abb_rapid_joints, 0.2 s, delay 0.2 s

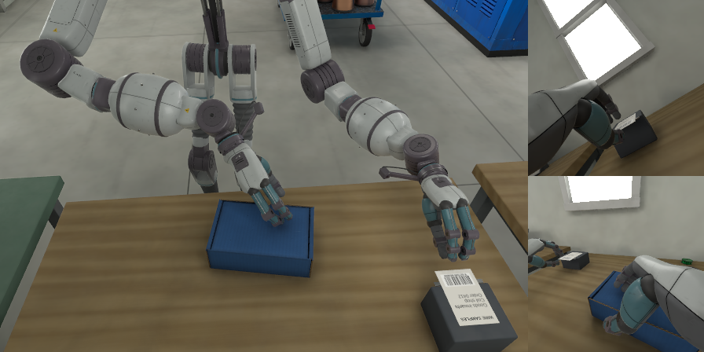R joints 66 17 -90 97 7 -46 104, 617 280 893, 6 59 -81, 97 16 18, 71, tips 21 12 153, 30 104 155, 6 104 155. L joints 18 19 30 81 82 -23 -69, 722 641 898, 77 14 -62, -61 -10 -78, 24, tips 22 -36 153, 30 -81 155, 6 -80 154. Torso joints 553. Base. Camera 1181 303 1542, -71 -8 -70, -10 99 -1
T_ROB_R: MoveAbsJ [66.0,16.6,-89.6,96.6,7.2,-45.9,104.1], vmax, fine, tool0;
T_ROB_R: g_MoveTo 71.3;
T_ROB_R: Set_thumb [21.3,12.4,153.0];
T_ROB_R: Set_index [29.7,103.8,154.8];
T_ROB_R: Set_middle [5.8,104.4,154.5];
T_ROB_L: MoveAbsJ [17.6,18.8,30.0,81.4,82.0,-23.1,-69.0], vmax, fine, tool0;
T_ROB_L: g_MoveTo 24.5;
T_ROB_L: Set_thumb [21.5,-35.7,153.4];
T_ROB_L: Set_index [29.8,-80.6,154.8];
T_ROB_L: Set_middle [5.9,-80.5,154.3];
Set_torso [553.0];
Set_base [0.0,0.0,0.0];

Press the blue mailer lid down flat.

T_ROB_R: MoveAbsJ [68.0,17.0,-90.0,98.0,10.0,-47.1,104.1], vmax, fine, tool0;
T_ROB_R: g_MoveTo 42.0;
T_ROB_R: Set_thumb [21.3,28.0,153.1];
T_ROB_R: Set_index [29.7,87.6,154.8];
T_ROB_R: Set_middle [5.9,88.8,154.8];
T_ROB_L: MoveAbsJ [19.9,18.7,29.7,78.1,84.5,-23.1,-72.9], vmax, fine, tool0;
T_ROB_L: g_MoveTo 24.2;
T_ROB_L: Set_thumb [21.3,-36.0,152.7];
T_ROB_L: Set_index [29.9,-80.2,154.0];
T_ROB_L: Set_middle [5.8,-80.4,154.3];
Set_base [-0.1,-0.1,0.0];
